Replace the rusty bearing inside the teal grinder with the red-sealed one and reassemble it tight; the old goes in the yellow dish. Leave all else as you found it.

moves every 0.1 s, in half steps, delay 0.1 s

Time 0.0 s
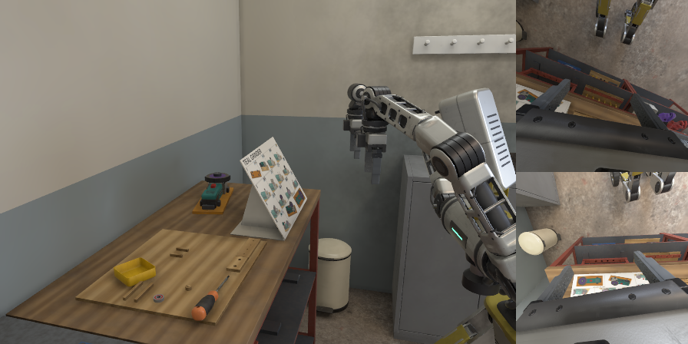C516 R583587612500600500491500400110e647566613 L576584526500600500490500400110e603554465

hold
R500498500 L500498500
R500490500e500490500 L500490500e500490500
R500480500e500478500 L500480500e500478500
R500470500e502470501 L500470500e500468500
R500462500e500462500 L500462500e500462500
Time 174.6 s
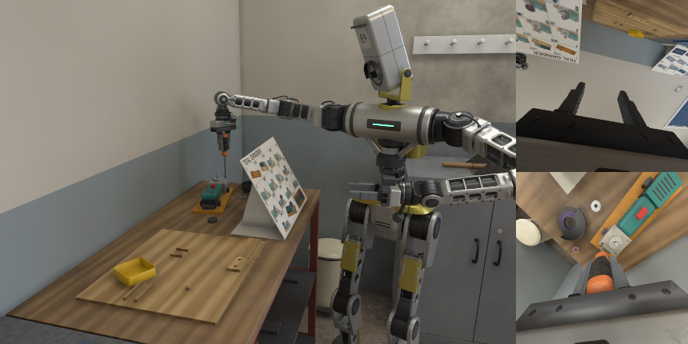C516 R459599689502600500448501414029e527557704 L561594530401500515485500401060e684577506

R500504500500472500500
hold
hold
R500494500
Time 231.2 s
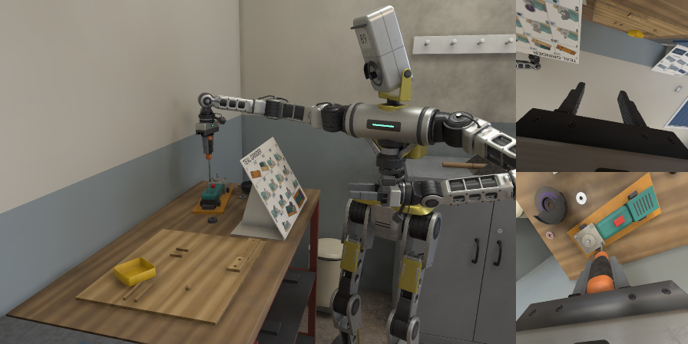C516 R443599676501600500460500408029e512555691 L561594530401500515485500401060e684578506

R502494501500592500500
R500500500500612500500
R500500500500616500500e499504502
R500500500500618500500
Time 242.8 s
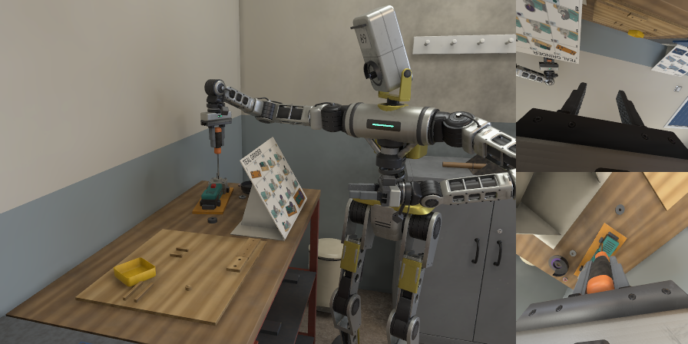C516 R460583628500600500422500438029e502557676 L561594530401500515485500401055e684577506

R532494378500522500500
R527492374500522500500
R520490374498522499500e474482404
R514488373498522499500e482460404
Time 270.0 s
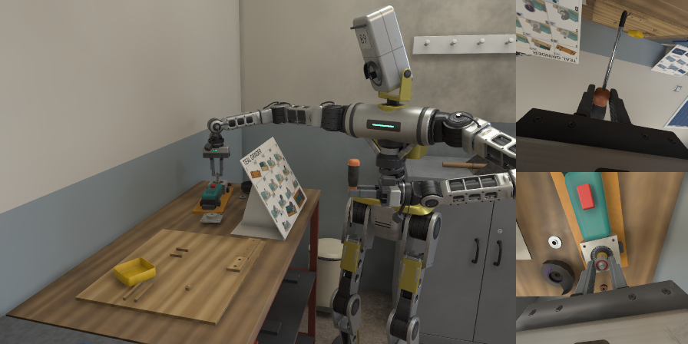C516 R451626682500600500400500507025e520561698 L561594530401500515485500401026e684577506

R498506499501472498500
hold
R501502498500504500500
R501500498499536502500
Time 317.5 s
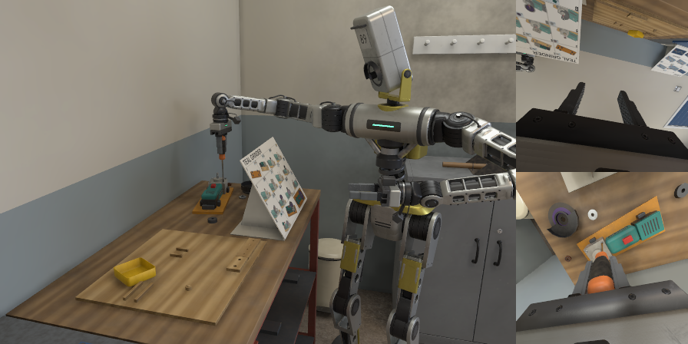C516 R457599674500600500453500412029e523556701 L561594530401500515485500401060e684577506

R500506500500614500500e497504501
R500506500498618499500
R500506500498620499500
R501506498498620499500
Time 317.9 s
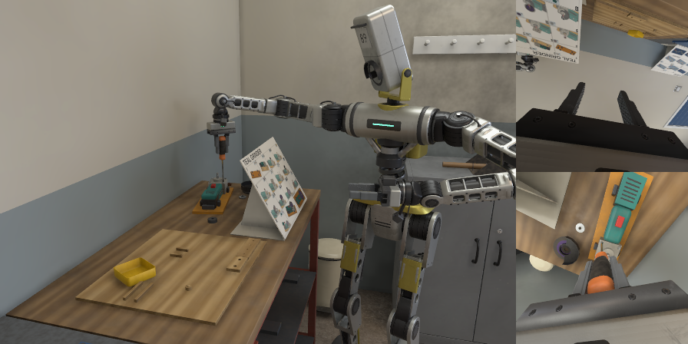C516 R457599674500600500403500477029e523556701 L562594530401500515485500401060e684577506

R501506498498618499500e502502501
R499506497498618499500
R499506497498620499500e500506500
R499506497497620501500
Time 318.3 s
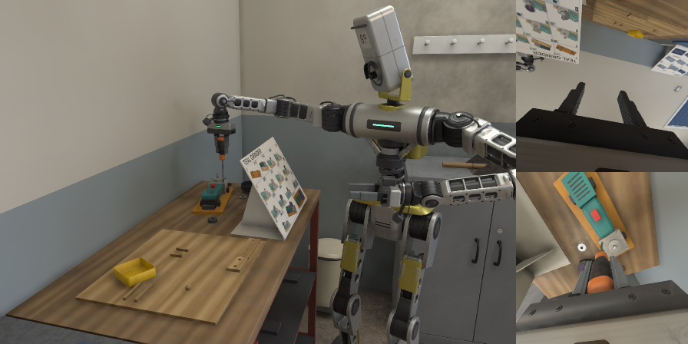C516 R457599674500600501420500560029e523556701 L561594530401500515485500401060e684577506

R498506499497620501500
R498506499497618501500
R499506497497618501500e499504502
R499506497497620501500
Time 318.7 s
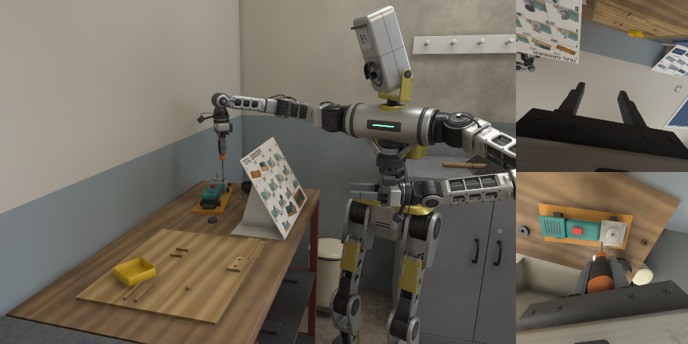C516 R458599674500600500495500600029e524556701 L562594530401500515485500401060e684577506

R497506498497620501500
R497506498497620501500e502500501
R497506498499618502500
R498506499499618502500e503502502
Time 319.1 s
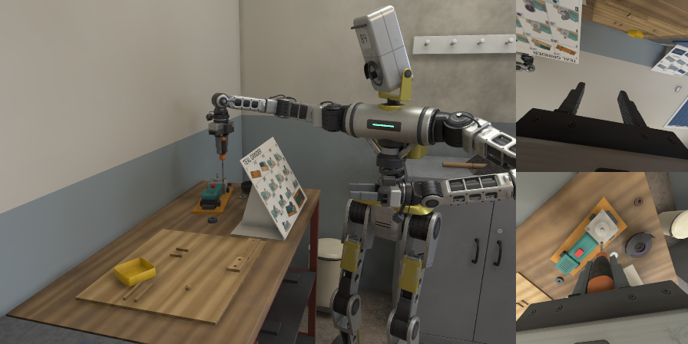C516 R458599674500600500573500568029e524556701 L562594530401500515485501401060e684577506

R498506499499620502500
R498506499499620502500
R497506501499620502500e497504501
R497506501499612502500
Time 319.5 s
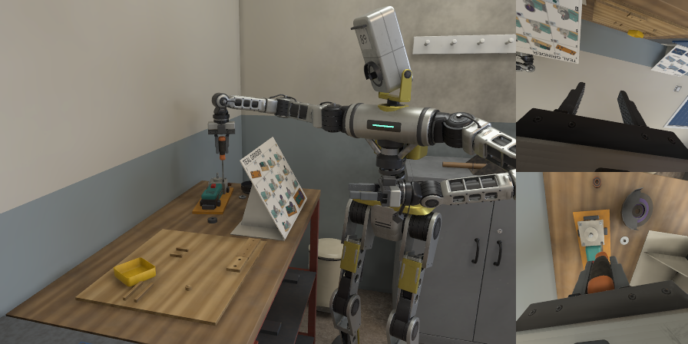C516 R458599674500600500599501487029e524556701 L562594530401500515485500401060e684577506

R497506501500570500500
R497506501500526500500
hold
hold
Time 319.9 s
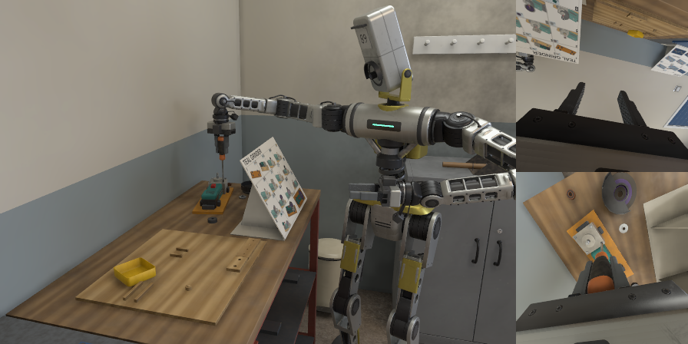C516 R457599674500600500590500457029e523556701 L562594530401500515485501401060e684577506

R500496500
R500488500499494502500
R500488500499452502500
R500494500500408500500
R498498499500388500500e498502499
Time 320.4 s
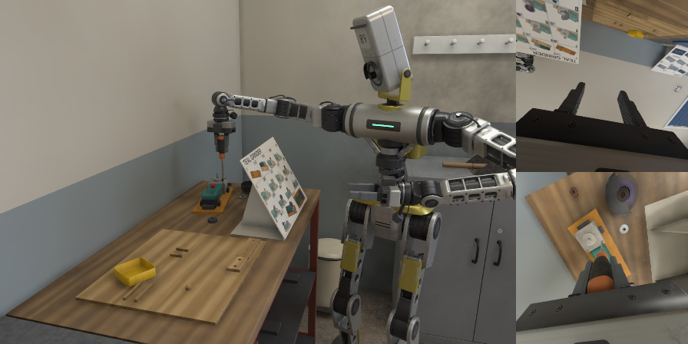C516 R458598674499600500598501481029e524555701 L561594530401500515485500401060e684577506

R498500499500384500500
R500500500502382501500
R500500500502382501500e502502501
R500498500500382500500
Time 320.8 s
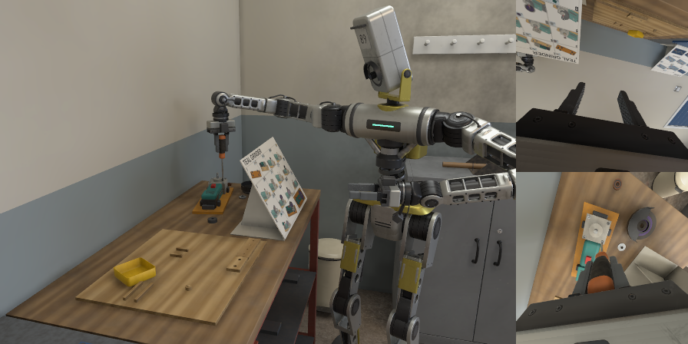C516 R457598674499600500578501562029e523556701 L561594530401500515485500401060e684577506

R500500500500384500500
R500500500500384500500e502502501
R500500500500382500500
R500500500500382500500
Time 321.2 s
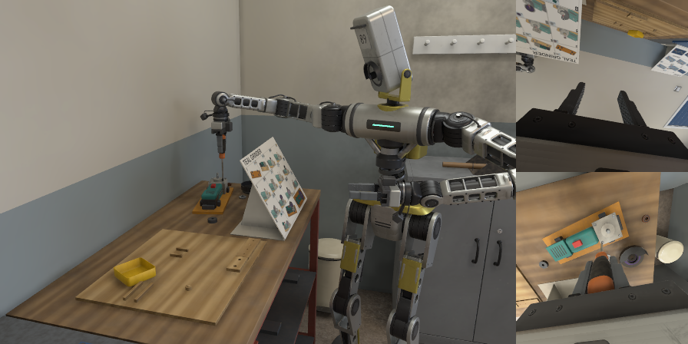C516 R457598674500600499503501600029e523556701 L561594530401500515485500401060e684577506

R500500500500382500500e500502500
R500498500500382500500
R500498500500382500500
R500500500500384500500e502502501
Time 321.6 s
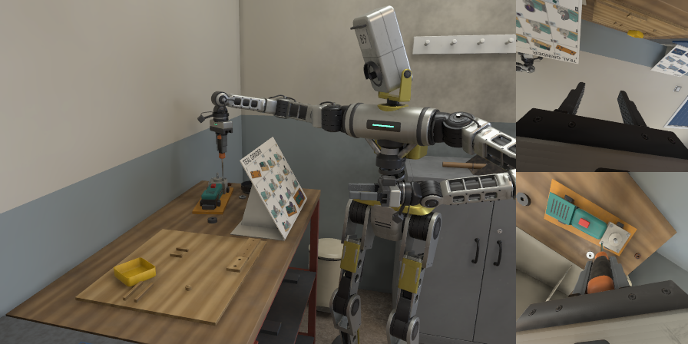C516 R457598674500600500432500574029e523556701 L561594530401500515485501401060e684577506

R502500501500384500500
R500500500500382500500
R500500500500382500500e502502501
R500500500500382500500
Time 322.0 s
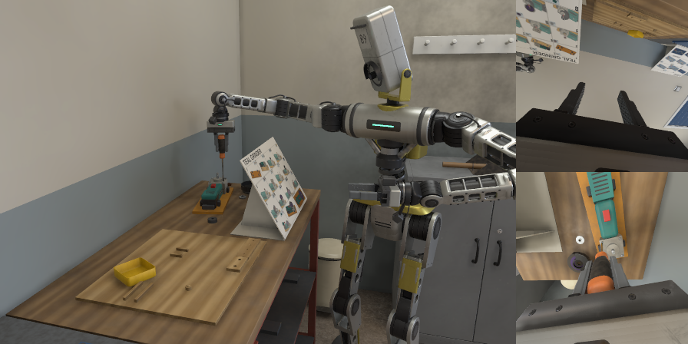C516 R457598674500600500400500495029e523555701 L561594530401500515485500401060e684577506

R500500500500382500500
R500498500500384500500e500502500
R500500500500392500500
R500510500500430500500
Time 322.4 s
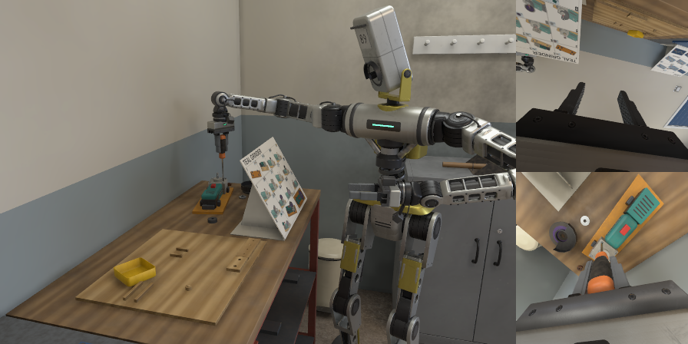C516 R457598674500600500439500420029e523556701 L561594530401500515485501401060e684577506

R500518500500482500500
R500514500500546500500
R500508500500594500500e503502502
R500508500498614499500e502504501
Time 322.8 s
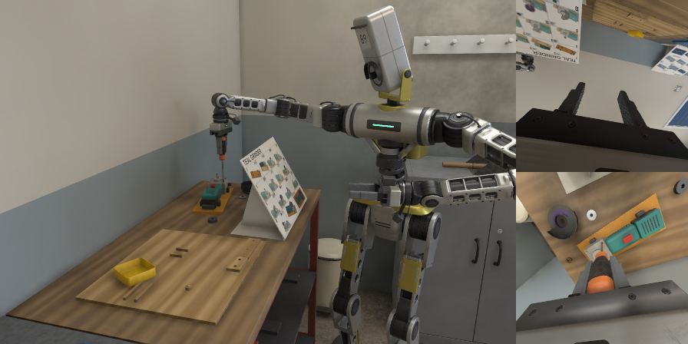C516 R457599674499600500445500417029e524555701 L562594530401500515485500401060e684577506

R500508500498620499500e502502501
R501508498498620499500e502500501
R499508497498620499500e502500501
R498508499498620499500e500502500
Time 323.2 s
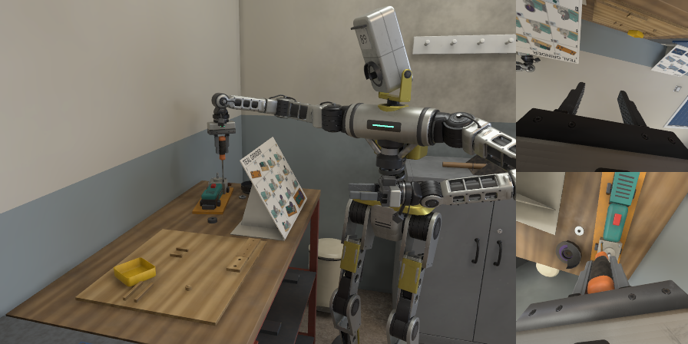C516 R457599674499600500401499489029e524556701 L562594530401500515485500401060e684577506

R498508499498622499500e502504501
R499508497498622499500e502502501
R499508497497620501500e503500502
R499508497497620501500e503500502
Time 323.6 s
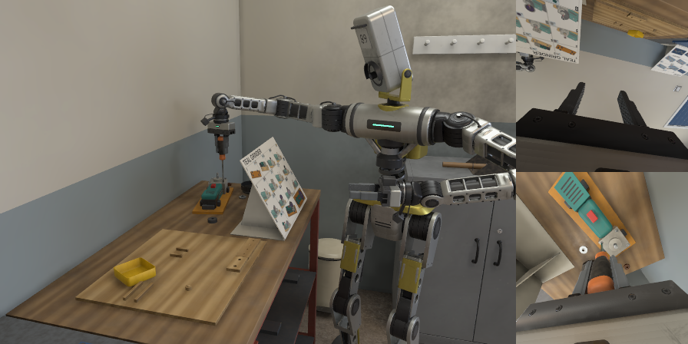C516 R457599674500600501428500569029e523556701 L562594530401500515485500401060e684577506

R498508499497624501500e503500502
R498508499498624499500e502502501
R500508500498616499500e502502501
R500508500498576499500
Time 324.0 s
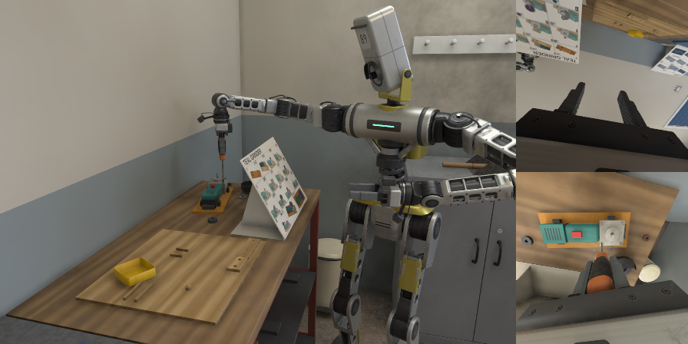C516 R457599674499600500495500600029e524556701 L562594530401500515485500401060e684577506

R500508500498532499500
R500508500498512499500
hold
hold
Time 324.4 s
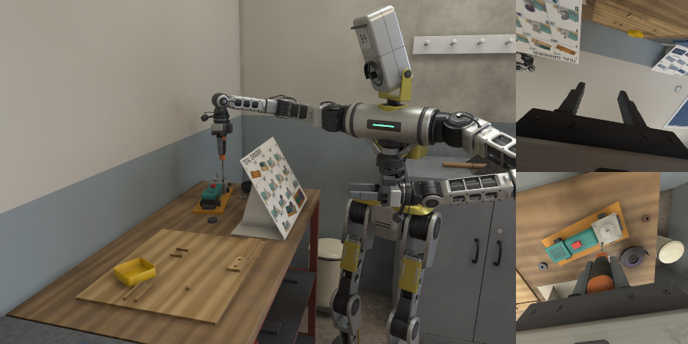C516 R457599674499600500526500597029e524556701 L562594530401500515485500401060e684577506

R500508500498490499500
R500506500498474499500
R500498500498478499500
R500490500498484499500
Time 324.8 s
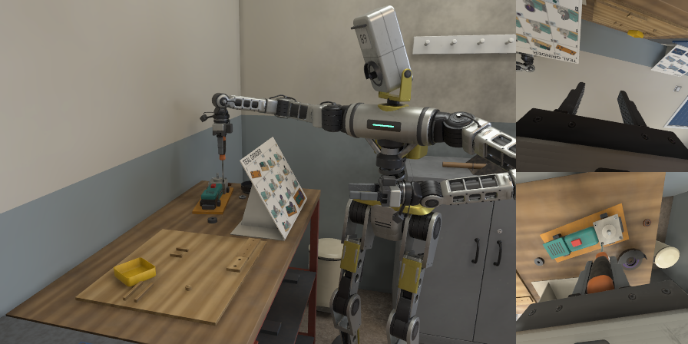C516 R457599674499600500514500599029e524556701 L561594530401500515485500401060e684577506

R500480500498454499500
R500478500500416500500
R498480503500398500500e495502497
R498484506500394500500e495506497
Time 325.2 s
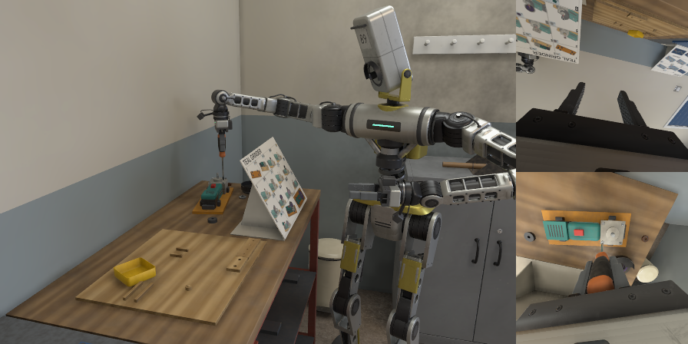C516 R457595674500600499462501593029e523555701 L561594530401500515485500401060e684577506

R500490512500392500500e500504500
R503496517502392501500
R503500521500392500500
R503502521500392500500
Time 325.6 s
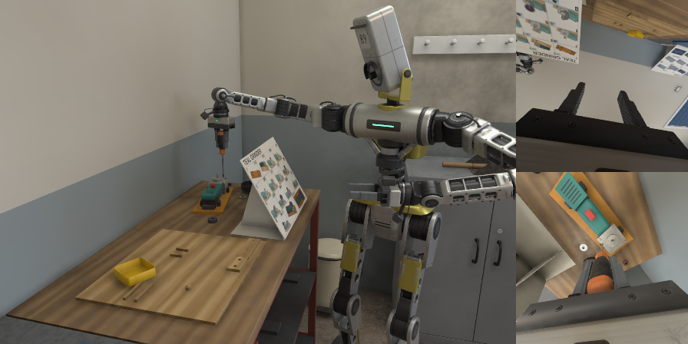C516 R458594677500600500411500546029e523556701 L561594530401500515485500401060e684577506

R500502522500392500500e508502505
R502500523500392500500e507504504
R503500521500394500500e508502505
R503500521500394500500e507500504
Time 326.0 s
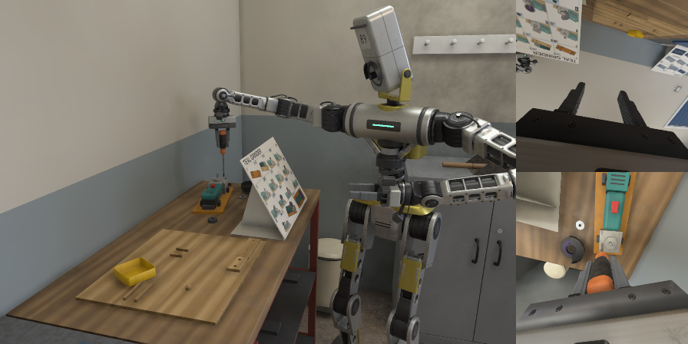C516 R458594682500600500409500459029e525556702 L561594530401500515485500401060e684577506

R500502522500392500500e505496503
R502502523502392501500e508498505
R503502521502392501500e510502507
R502500518500400500500
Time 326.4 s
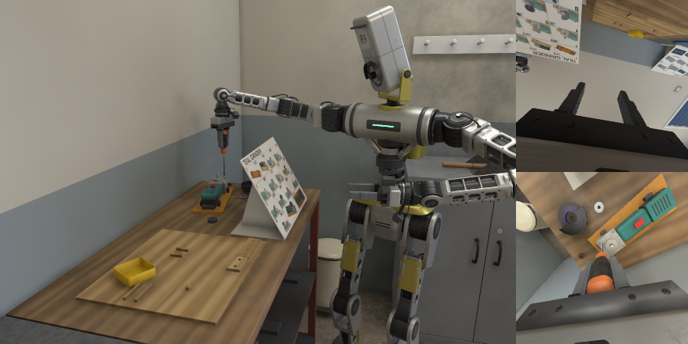C516 R458595687500600500466500406029e527555703 L561594530401500515485500401060e684577506

R501500513500436500500
hold
hold
hold
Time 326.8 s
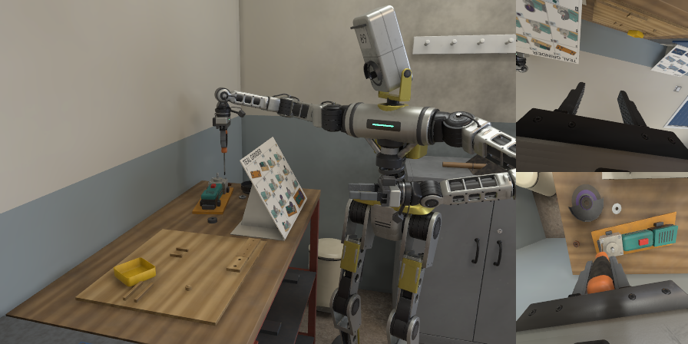C516 R459595689500600500493500400029e528555704 L561594530401500515485500401060e684577506

R501508498499500497500
R503518499
R500522500501500498500
R500520500501508498500
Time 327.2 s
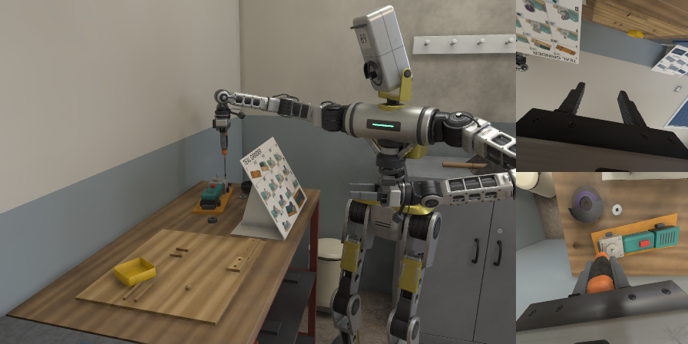C516 R459597689501600500493500400029e528555704 L561594530401500515485501401060e684577506

R500512500500548500500
R500510500500592500500e502504501
R500510500498614499500e502504501
R498508499498618499500e502506501
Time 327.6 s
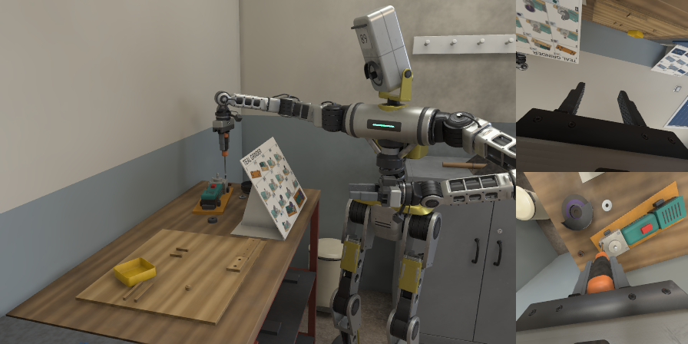C516 R459599689501600500441501419029e528555704 L562594530401500515485501401060e684577506

R498508499498618499500e500502500
R498508499498618499500e502500501
R498508499498618499500e502502501
R498508499498618499500e502502501
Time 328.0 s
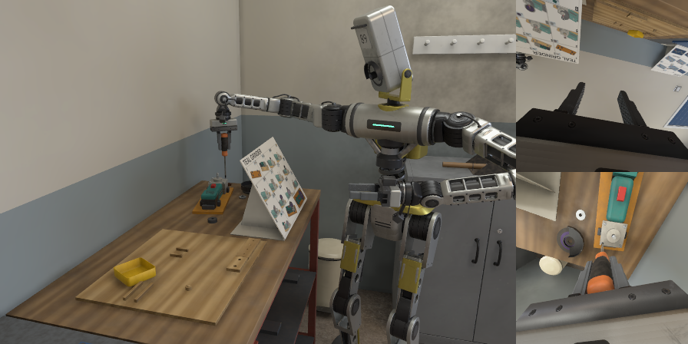C516 R459599689501600499402500482029e528555704 L562594530401500515485500401060e684577506

R498508499500618500500e503502502
R498508499500618500500e503502502
R500508500498618499500e502498501
R500508500498618499500e503500502
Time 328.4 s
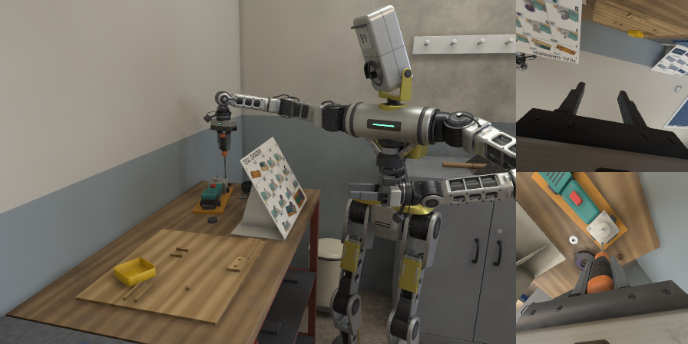C516 R459599689500600499431500572029e528555704 L562594530401500515485501401060e684577506

R500506500500618500500e503502502
R498506499500618500500
R498506499500620500500
R498506499500620500500e500500500
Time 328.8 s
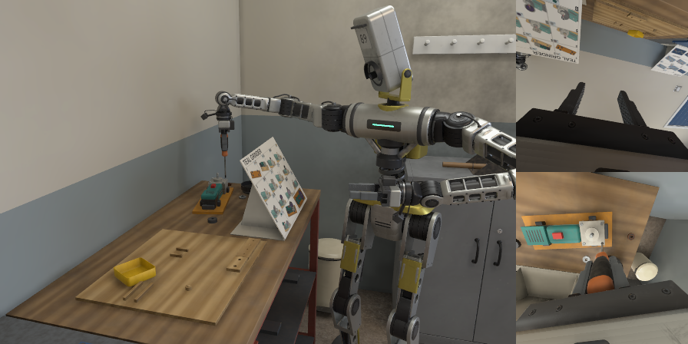C516 R459599689499600500511500599029e529555704 L562594530401500515485500401060e684577506

R500506500500618500500
R500506500500618500500e502506501
R499506502500618500500
R499506502498618499500
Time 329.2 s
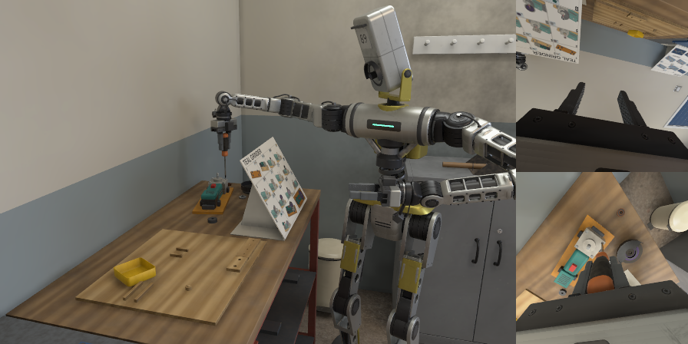C516 R459599689499600501583500555029e528555704 L562594530401500515485500401060e684577506

R500506500500618500500
R500506500500618500500e500504500
R500506500500618500500
R498506499498612499500
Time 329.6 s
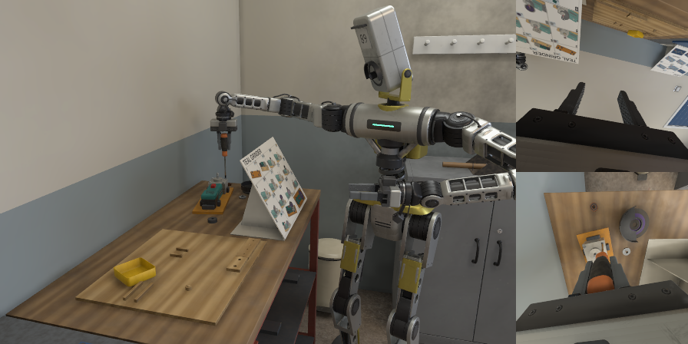C516 R459599689500600501596501472029e528555704 L562594530401500515485501401060e684577506

R498506499498570499500
R498506499500526500500
hold
hold
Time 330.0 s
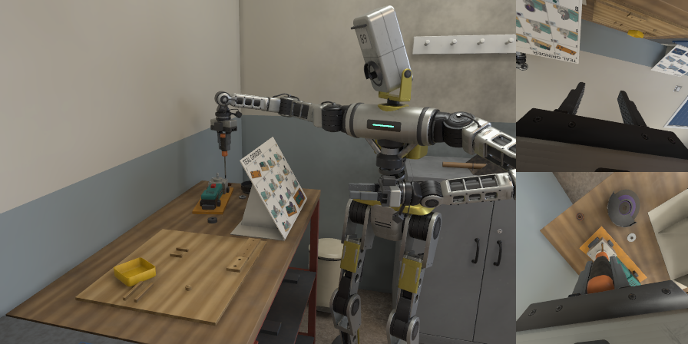C516 R459599689500600502583501444029e528555704 L562594530401500515485500401060e684577506

R499496502
R499488502498492499500
R500488500500452500500e500504500
R499494497500408500500e500508500
